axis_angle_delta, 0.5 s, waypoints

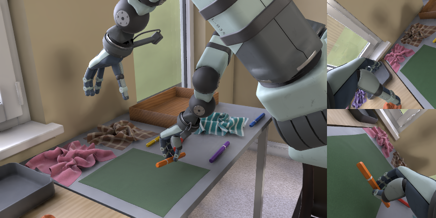R 474 -15 788, 0 -1 -100, 100 0 0, 10, tips 12 26 104, 18 48 106, 3 48 105, -11 45 102. L 524 159 1024, 0 0 -100, -100 0 0, 81, tips 13 10 103, 18 -89 104, 3 -89 105, -11 -90 102. Base. Camera 13 657 1223, 55 -77 -33, -82 -57 -4

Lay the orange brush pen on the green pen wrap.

right position: -0.1 5.7 -2.3; rotation: 0.34 -0.49 0.80 0.7; gripper: 0.0; thumb: 0.2 1.2 -0.3; index: -0.1 -0.8 -0.3; middle: 0.0 -0.3 -0.1; ring: 0.0 0.0 0.0
left position: 0.0 0.1 0.0
base: 0.0 0.0 0.0
